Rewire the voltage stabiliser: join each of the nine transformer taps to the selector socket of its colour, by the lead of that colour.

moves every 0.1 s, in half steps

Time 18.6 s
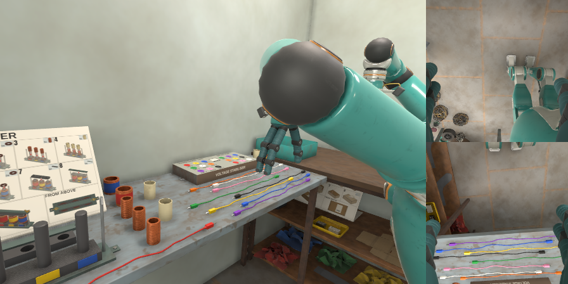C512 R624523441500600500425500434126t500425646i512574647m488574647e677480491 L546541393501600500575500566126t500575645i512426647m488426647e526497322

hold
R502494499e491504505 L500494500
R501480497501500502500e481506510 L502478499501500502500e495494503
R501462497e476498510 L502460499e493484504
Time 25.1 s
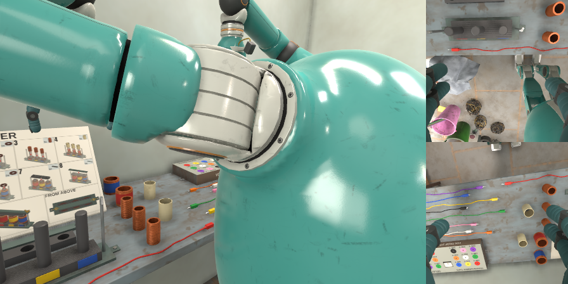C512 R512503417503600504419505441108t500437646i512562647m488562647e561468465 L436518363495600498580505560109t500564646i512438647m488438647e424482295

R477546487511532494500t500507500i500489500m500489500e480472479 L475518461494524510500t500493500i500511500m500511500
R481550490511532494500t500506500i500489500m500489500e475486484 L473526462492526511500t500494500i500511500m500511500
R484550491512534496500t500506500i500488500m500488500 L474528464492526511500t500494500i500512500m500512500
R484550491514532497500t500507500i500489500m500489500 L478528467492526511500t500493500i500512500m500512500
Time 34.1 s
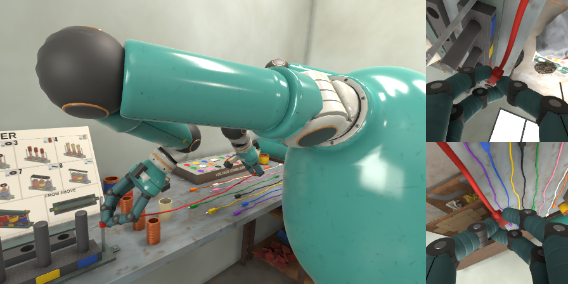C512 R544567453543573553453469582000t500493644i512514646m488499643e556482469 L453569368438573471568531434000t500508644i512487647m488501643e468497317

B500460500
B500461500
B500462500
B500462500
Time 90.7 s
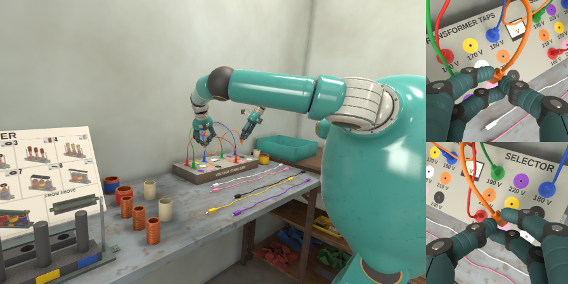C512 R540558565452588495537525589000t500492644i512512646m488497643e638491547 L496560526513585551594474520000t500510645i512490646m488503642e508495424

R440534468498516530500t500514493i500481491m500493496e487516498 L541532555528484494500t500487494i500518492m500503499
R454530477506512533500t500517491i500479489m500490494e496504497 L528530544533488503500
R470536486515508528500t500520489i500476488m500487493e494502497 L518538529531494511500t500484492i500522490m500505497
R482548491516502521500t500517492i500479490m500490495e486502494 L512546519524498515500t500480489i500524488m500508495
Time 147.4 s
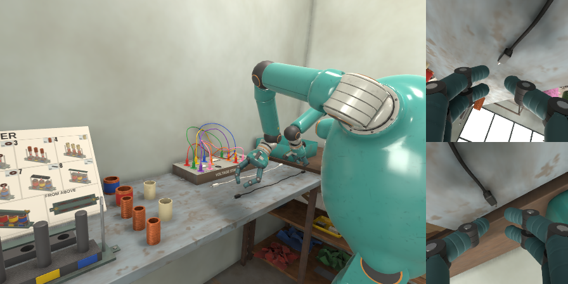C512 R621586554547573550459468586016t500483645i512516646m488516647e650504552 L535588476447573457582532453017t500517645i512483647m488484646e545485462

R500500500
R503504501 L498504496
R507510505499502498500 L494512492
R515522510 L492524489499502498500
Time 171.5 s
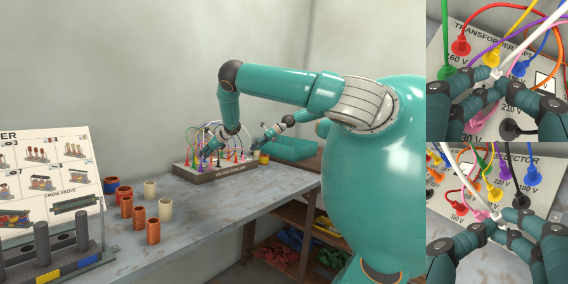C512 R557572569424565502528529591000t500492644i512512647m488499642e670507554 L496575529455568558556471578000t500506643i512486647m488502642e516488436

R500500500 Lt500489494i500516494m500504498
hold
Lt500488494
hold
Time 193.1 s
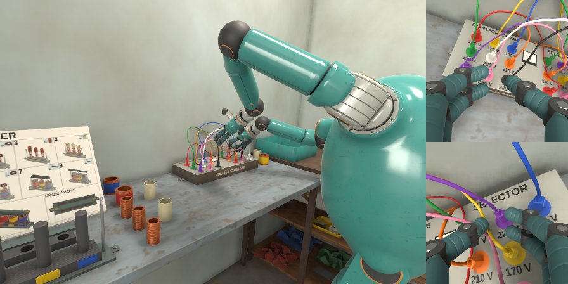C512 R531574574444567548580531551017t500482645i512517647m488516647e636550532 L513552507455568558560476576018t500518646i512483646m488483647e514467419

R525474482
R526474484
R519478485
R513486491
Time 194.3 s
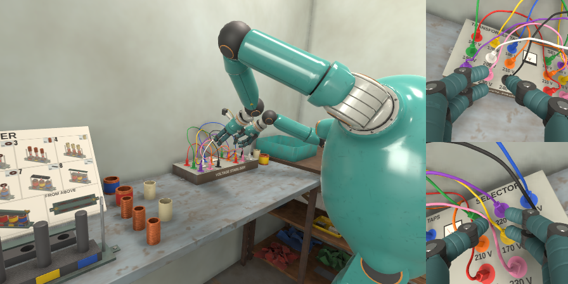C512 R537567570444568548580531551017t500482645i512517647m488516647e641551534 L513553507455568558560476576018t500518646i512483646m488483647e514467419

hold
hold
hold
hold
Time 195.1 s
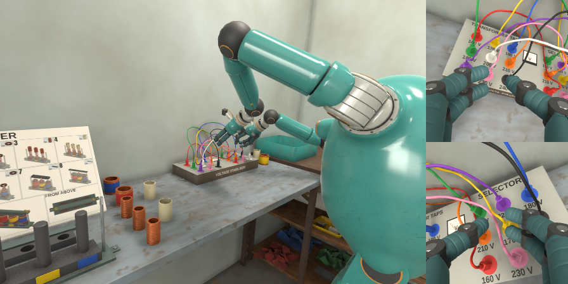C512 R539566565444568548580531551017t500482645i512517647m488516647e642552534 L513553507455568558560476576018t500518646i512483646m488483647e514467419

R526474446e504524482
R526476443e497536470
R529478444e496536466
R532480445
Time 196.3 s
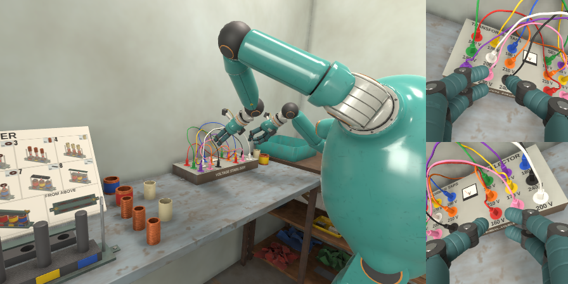C512 R552556542444568548580530551017t500482645i512517647m488516647e644562526 L513553507455568558560476576018t500518646i512483646m488483647e514467419

hold
R500498500
hold
hold
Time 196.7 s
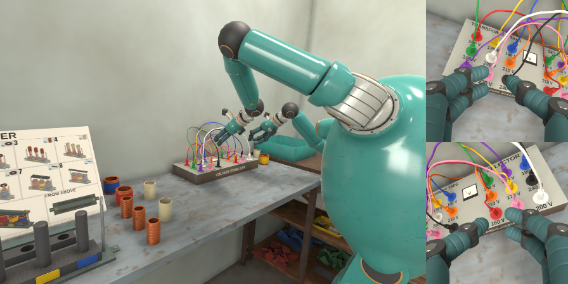C512 R553556542444568548580530551017t500482645i512517647m488516647e644562526 L513553507455568558560476576018t500518646i512483646m488483647e514467419

hold
hold
hold
hold
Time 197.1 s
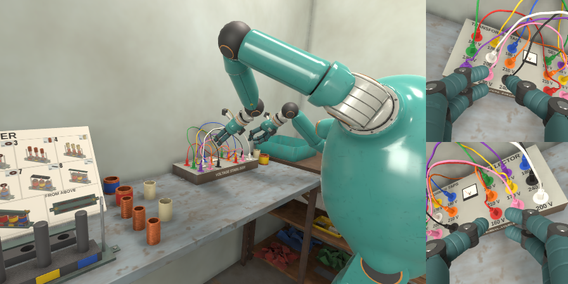C512 R552556542444568548580530551017t500482645i512517647m488516647e644562526 L513553507455568558560476576018t500518646i512483646m488483647e514467419

hold
hold
hold
hold
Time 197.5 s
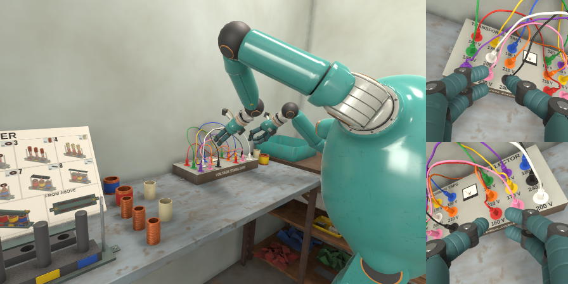C512 R552556542444568548580530551017t500482645i512517647m488516647e644562526 L513553507455568558560476576018t500518646i512483646m488483647e514467419

hold
hold
hold
hold
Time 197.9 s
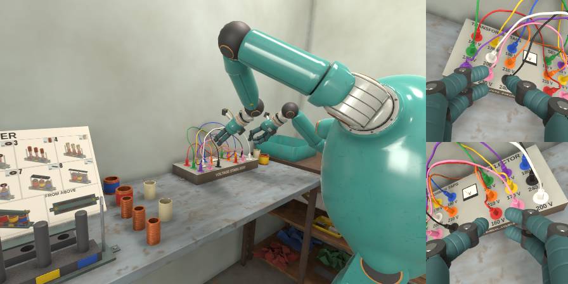C512 R552556542444568548580530551017t500482645i512517647m488516647e644562526 L513553507455568558560476576018t500518646i512483646m488483647e514467419

done
